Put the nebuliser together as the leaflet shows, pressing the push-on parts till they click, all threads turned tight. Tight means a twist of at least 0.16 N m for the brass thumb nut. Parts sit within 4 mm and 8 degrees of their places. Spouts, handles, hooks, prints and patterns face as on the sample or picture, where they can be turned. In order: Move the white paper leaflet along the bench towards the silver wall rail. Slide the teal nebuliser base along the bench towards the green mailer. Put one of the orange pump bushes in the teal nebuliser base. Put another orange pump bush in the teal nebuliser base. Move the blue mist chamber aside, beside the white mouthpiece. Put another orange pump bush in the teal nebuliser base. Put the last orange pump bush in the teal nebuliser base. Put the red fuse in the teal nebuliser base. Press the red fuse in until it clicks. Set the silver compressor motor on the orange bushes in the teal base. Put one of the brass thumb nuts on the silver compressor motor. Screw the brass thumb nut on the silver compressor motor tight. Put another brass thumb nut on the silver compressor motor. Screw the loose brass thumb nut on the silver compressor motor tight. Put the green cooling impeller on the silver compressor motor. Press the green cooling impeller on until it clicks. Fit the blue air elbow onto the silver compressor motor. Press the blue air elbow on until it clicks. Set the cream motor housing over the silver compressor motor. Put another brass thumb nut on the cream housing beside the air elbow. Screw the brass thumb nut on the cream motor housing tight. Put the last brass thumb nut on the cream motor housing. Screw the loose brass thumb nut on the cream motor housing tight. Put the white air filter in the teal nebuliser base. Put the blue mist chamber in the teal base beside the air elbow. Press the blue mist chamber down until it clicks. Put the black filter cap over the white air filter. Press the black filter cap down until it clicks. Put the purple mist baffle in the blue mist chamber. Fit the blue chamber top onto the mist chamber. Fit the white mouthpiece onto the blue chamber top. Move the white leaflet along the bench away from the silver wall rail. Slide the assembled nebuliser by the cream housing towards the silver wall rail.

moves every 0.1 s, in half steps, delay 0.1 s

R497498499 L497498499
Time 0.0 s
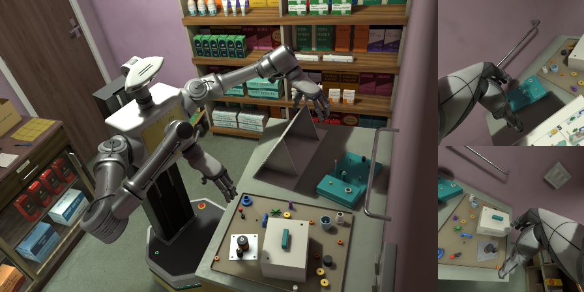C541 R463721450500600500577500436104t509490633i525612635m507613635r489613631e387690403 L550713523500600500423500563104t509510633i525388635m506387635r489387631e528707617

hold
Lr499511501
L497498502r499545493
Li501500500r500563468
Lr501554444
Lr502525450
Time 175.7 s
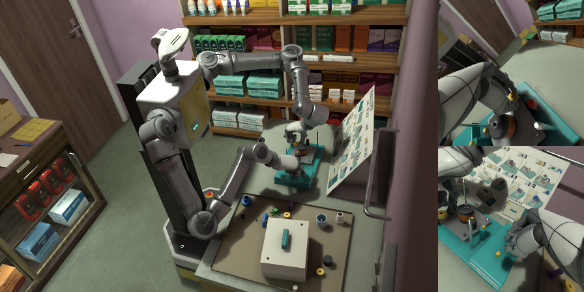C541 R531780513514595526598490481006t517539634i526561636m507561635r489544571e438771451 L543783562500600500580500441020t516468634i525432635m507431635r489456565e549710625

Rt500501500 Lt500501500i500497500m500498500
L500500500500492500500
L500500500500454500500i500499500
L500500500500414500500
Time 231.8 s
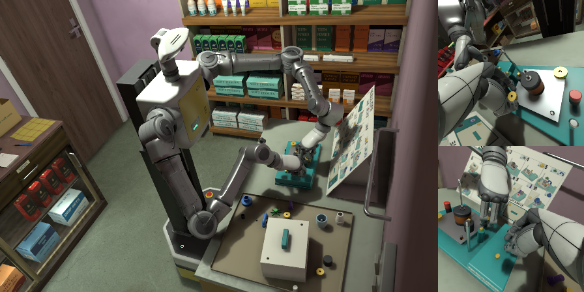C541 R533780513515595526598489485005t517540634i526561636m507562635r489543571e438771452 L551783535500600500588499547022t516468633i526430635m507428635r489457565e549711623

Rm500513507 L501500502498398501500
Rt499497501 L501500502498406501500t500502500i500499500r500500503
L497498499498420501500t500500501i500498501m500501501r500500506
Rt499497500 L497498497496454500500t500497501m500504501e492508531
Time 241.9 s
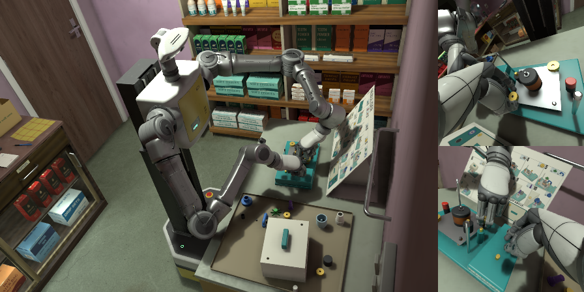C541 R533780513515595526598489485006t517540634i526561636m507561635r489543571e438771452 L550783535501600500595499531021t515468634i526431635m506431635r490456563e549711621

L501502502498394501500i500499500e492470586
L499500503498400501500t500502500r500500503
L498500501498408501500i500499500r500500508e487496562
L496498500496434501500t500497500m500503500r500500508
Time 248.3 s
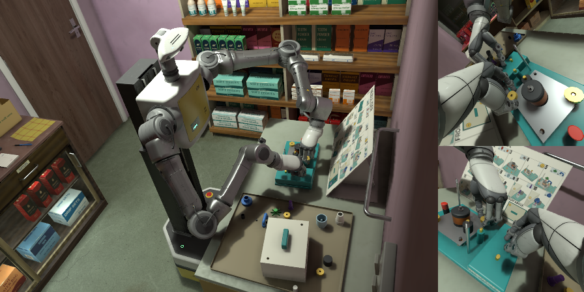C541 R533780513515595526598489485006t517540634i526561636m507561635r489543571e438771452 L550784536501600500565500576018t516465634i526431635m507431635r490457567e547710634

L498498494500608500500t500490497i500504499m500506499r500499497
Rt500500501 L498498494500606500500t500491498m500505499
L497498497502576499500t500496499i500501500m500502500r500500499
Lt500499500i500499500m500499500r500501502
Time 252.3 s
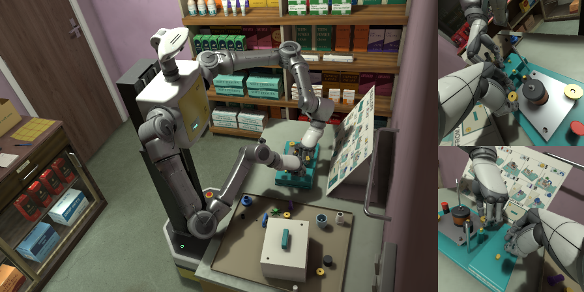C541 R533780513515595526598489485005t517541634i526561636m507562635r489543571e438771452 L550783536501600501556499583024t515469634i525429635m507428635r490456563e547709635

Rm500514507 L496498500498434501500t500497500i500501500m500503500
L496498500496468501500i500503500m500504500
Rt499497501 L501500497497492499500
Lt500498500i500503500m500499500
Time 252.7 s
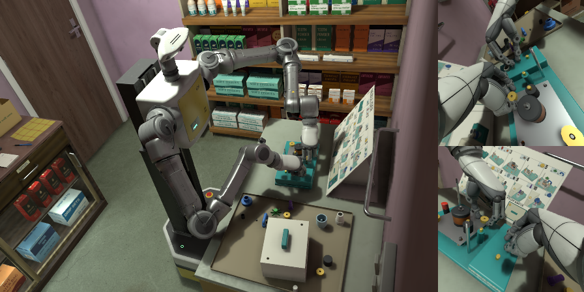C541 R533780513515595526598489485005t517541634i526561636m507562635r489543571e438771452 L549783536500600500513500599022t516467634i525429635m507429635r490457571e545710644

L500502500500524500500t500501500i500499500m500501500e504496488
L503502501500558500500t500495499i500501500m500503499r500500499
Rm500513507 L504500499500586500500t501491497i500503499m499506498r500500497
L500498496500600500500t501489497i499505499m499507498
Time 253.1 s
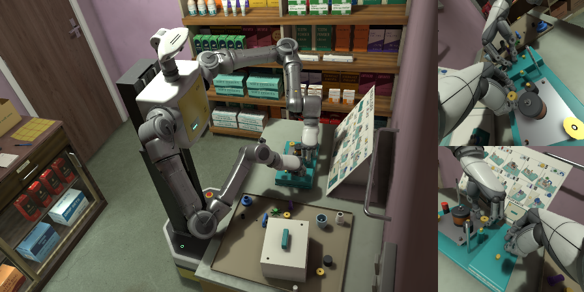C541 R533780513515595526598489485005t517541635i526561636m507562635r489543571e438771452 L550784536500600500530500595020t516466634i525430635m507430635r490457571e546710642

Rt499496500 L499498496500604500500t500490497r500500497
L496498495501606502500t500490497i499505499r500500497
L498498494501608502500t500489497r500500497e505510392
L496498495502608499500t500489497r500500497
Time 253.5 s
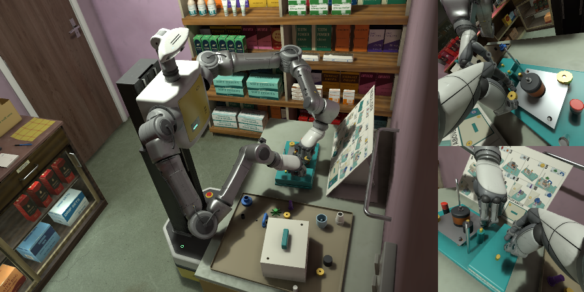C541 R533780513515596526598489485005t517540634i526561636m507561635r489543571e438771452 L550784536501600499579500561017t516465634i525432635m506431635r490457568e548713627

L497498497502590499500t500493498i500502499m500503499r500500499
L497498497502550499500t500498500i500500499m500501500r500500501
Rt500498501 Lt500499500i500499500m500499500r500500502
L499500498502500499500t500500499i500498501m500498500
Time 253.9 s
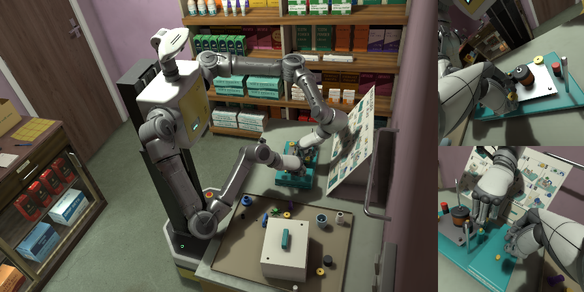C541 R533780513515595526598489485006t517539634i526561636m507561635r489543571e438771452 L550783536500600499600500497019t516467634i525433634m506432635r490457565e548714610

Rm501515507 L500500500m500498500
Rt500499501 Lt500500499i500498500m500498500
L500500500m500498500
L500500500502484499500
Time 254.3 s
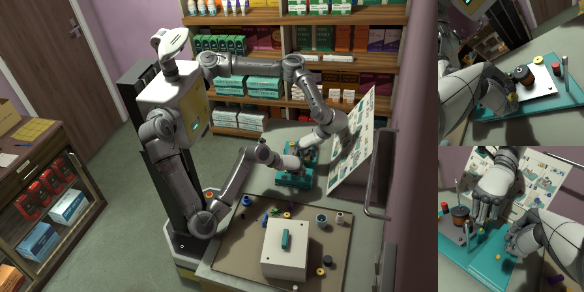C541 R533780513515595526598489485005t517540634i526561636m507561635r489543571e438771452 L550783535500600499600500496023t515469634i525431635m506430635r490457567e548714610

L500500500502446499500e504494545
L500500500500412500500
Rt499497501m500514507 L501500502498398501500t500499500
L501500504498394501500e495488602
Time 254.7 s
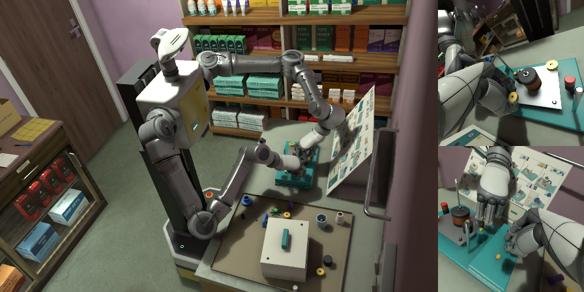C541 R533780513515595526598489485005t517541635i526561636m507562635r489543571e438771452 L550783535501600501593499537024t515470633i525430635m506429635r490457567e548713618

L501500504498392501500
Rt499497500 L501500502498396501500
Rm500513507 L499500503498404501500t500501500i500499500m500499500r500500502
Rt499496500 L497500499498414501500t500501501i500499501m501501500r500500505e485516557
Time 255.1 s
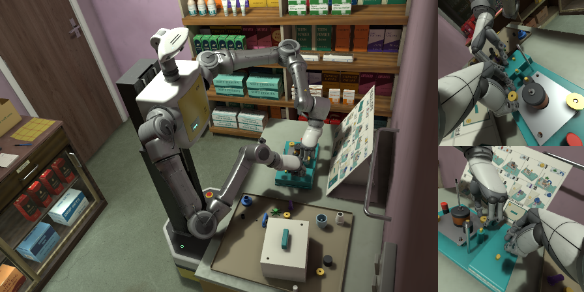C541 R533780513515595526598489485005t517540634i526561636m507562635r489543571e438771452 L550783536500600501544499590024t515469634i525430635m506429635r490457567e547709637

L497498497496444501500t500497501i500498501m501505500
L497500499
Lt500498500i500502500m500501500
L500502500499506498500t500495498i500505499m499502499r500500499
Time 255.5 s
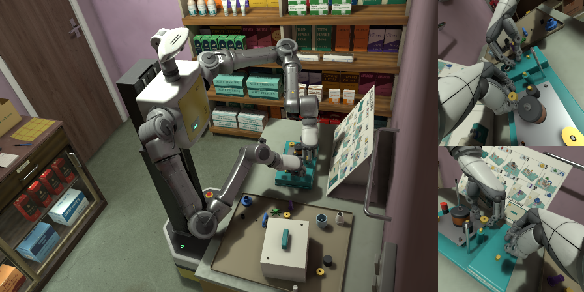C541 R533780513515595526598489485006t517539634i526561636m507561635r489543571e438771452 L549783536499600500512500599022t515468635i525428636m507431636r490457571e545712644

Rt500498501 L502502499501534497500t501490497i500507498m499504498r500500497e506488483
L502502499502566499500t501489497m500505498
Rm501515507 L501500497500590500500t500491498i499505499m500506498r500500497
Rt500498501 L500498496499602503500t500490498m500506498r500500497
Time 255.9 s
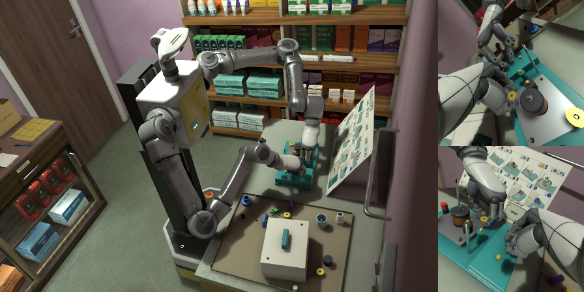C541 R533780513515596526598489485006t517540634i526561636m507561635r489543571e438771452 L550783536501600501534499594018t516466634i526431635m506431635r490457569e546710641

L499498496499606503500t500490497i499506499r500500497
L499498496501608502500t500489497m500506498r500500497
L498500494502608499500t500488497r500500497e503508392
L498500494502606499500t500488497
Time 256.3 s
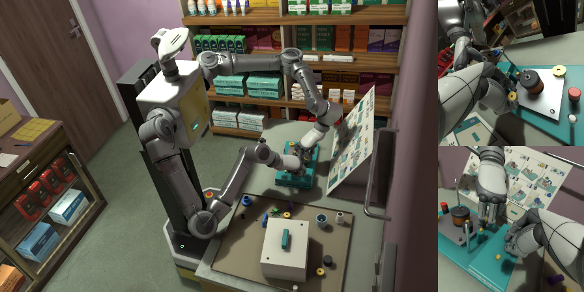C541 R533780513515596526598489485005t517540634i526561636m507561635r489543571e438771452 L550783536500600499588500548018t516466634i525432635m507432635r490457565e548714625

L497498497502580499500t500494498i500502499m500502499r500500499
Lt500499500i500499500m500499500r500500502
Rm500514507 L497500499503482501500t500500499e501496508
L500500500503434501500i500498500m500498500
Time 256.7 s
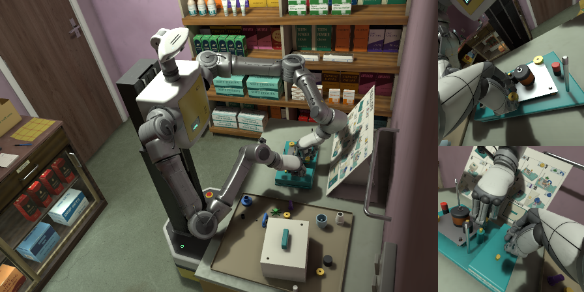C541 R533780513515595526598489485005t517540634i526561636m507561635r489543571e438771452 L550783535500600499600500497019t515468634i526433635m507433635r490457564e548714610

L501500502500404500500t500499499m500498500
L500500504500394500500t500500499i500498500m500497500e499492605
L500500504500394500500t500501500i500497500m500497500
L501500502500394500500t500502500
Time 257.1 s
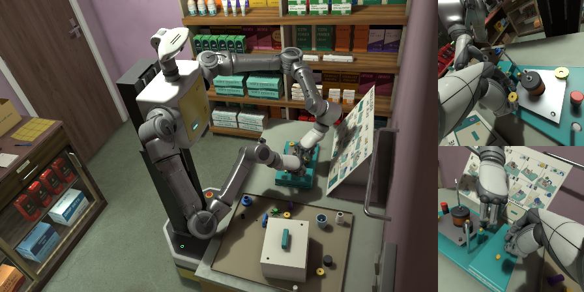C541 R533780513515595526598489485005t517540634i526561636m507561635r489543571e438771452 L550783536501600501581499559023t515469634i525430635m507430635r490457566e548713625

L500502500498396501500r500500501
L498502501498402501500r500500503
L496500500496420501500t500498500i500502500m500502500r500500506e483524553
L496498500496456501500t501496500i500504500m500504500
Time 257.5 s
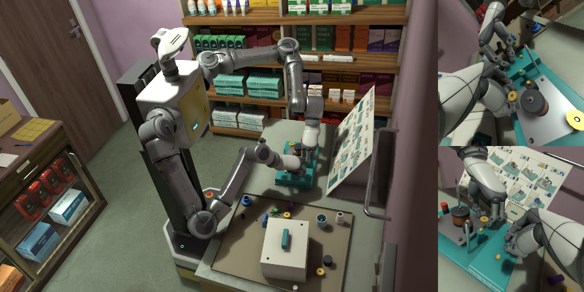C541 R533780513515595526598489485005t517540634i526561636m507561635r489543571e438771452 L550783536500600502524498597026t515471634i525428635m507428635r490457568e546709641

hold
L501500497497500499500i500504500m500499500
L501502497499516498500t500502500i500500501m500501500
L502502499502548499500t500497499i500500499m500502499r500500499e510484471
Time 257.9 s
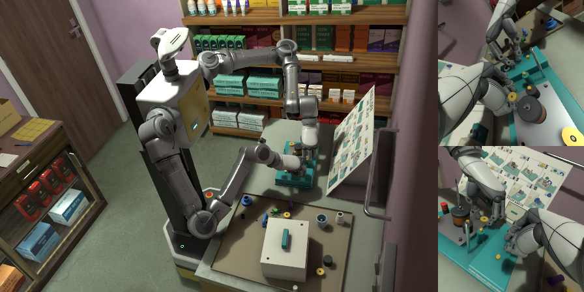C541 R533780513515595526598489485005t517540634i526561636m507561635r489543571e438771452 L549783536500600500513500599021t516468634i526432635m507430635r490457572e545712645

L502502499502576499500t500493499i499503499m500505499r500500497
L501498497500596500500t501491498i499504498m500505498
L499498496499604503500t500492498i499505499m500505498r500500497
Rt499497500 L499498496499606503500t500491498m500506498r500500497
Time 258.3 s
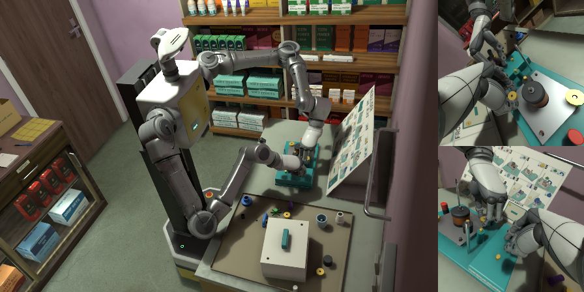C541 R533780513515595526598489485005t517540634i526561636m507561635r489543571e438771452 L550783536501600500563499578018t516466633i525432635m507432635r490457569e547711637

Rm501513507 L499498496501606502500t500491497m500505498r500500497e507512393
L499498496502606499500t500489497i500504499m500505499r500500497
L497498497502600499500t500492498m500504499
Rm500514507 L497498497502564499500t500497500i500501500m500501500r500500501
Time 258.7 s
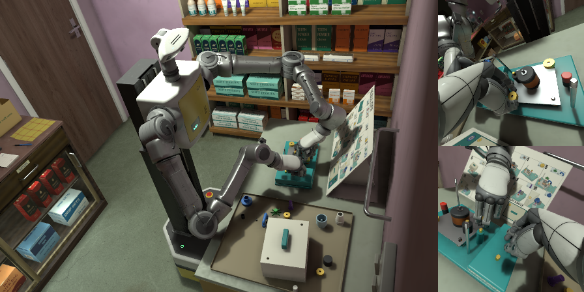C541 R533780513515596526598489485006t517539634i526561636m507561635r489543571e438771452 L550783536500600499599500515017t516466634i526433635m507433635r490456565e548714618

Lt500501500i499499500m500499500
L499498498502502499500
Li500498500m500498500
Rt500499501 Lt500500499m500498500
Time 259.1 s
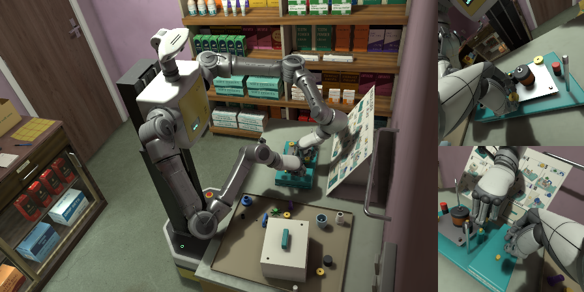C541 R533780513515596526598489485006t517539634i526561636m507561635r489543571e438771452 L550783535499600499600501497021t515469634i525432635m507432635r490456567e548715610

Li500498500m500498500
L500502500502494499500t500501500
L501502502502458499500e503492537
L501500502500420500500
